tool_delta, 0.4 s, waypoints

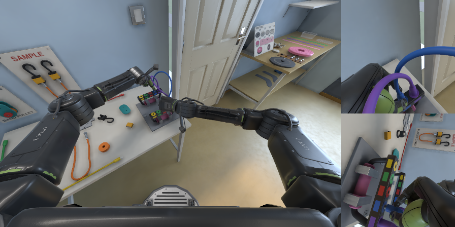R -18 479 468, 7 59 80, -100 3 7, 1, tips 16 35 124, 16 57 126, 7 45 63, -10 43 56, -22 42 51. L -115 474 625, 36 92 15, 34 2 -94, 6, tips 16 -32 124, 16 -61 126, 6 -45 62, -10 -42 56, -22 -41 51. Base. Head 0 50. Camera 1387, 0 77 64, 100 0 0

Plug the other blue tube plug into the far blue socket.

R505497504501501500499t506530486i506470484m500500500r500500500l501499501 L504500493500499500507t499505500i499495500m500500507r500502508l500501504 B500500500
